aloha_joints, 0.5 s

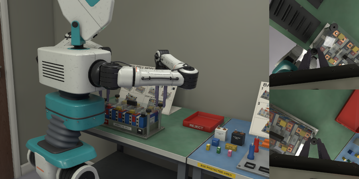R joints 87 42 -78 104 -90 101 -147, 452 -186 968, 0 0 -100, 47 -88 0, 27. L joints 110 31 -100 130 -76 80 149, 299 88 967, 0 0 -100, 80 -60 0, 26. Torso joints 357. Base. Camera -695 -1044 1399, 72 65 -24, 68 -73 3
[1.924, 0.544, -1.741, 2.261, -1.322, 1.394, 2.594, 0.21, 1.514, 0.734, -1.355, 1.809, -1.572, 1.755, -2.565, 0.21, 0.357, 0.000, 0.000, 0.000]

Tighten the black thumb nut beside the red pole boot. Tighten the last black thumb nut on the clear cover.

[1.841, 0.550, -1.668, 2.263, -1.362, 1.463, 1.542, 0.12, 1.530, 0.738, -1.381, 1.807, -1.562, 1.738, -1.489, 0.12, 0.359, 0.000, 0.000, 0.000]
